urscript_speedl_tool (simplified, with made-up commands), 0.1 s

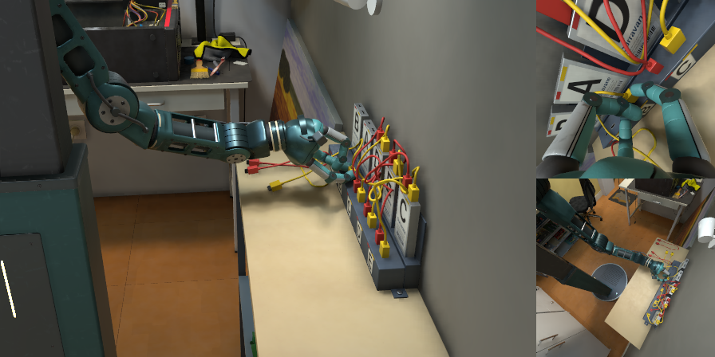R 165 617 1179, 85 53 7, -52 85 -5, 16, tips 0 15 119, 15 9 150, -15 8 151. Base. Camera 688, 0 48 88, 100 0 0

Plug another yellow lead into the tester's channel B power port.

speedl(in_tool([0.000, -0.006, -0.010, 0.00, 0.00, 0.00]), a=5)
rq_move(252)
set_thumb([0.000, 0.000, 0.000])
set_index([0.000, 0.000, 0.000])
set_middle([0.000, 0.000, 0.000])
set_base([0.000, 0.000, 0.00])
